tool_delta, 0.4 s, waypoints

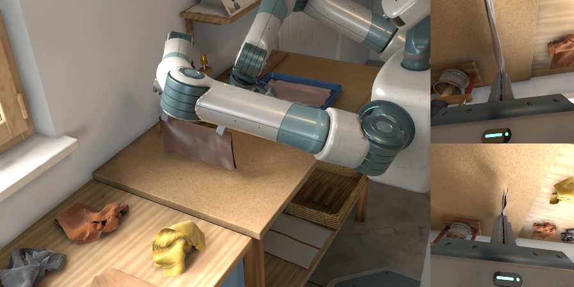R -39 804 1326, -35 91 22, -55 0 -84, 2. L -208 810 1432, -26 95 17, -55 0 -84, 2. Base. Camera 990, -4 54 84, 100 7 0

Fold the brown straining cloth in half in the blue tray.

R541496480500501498498 L544499485499500499498 B500500500
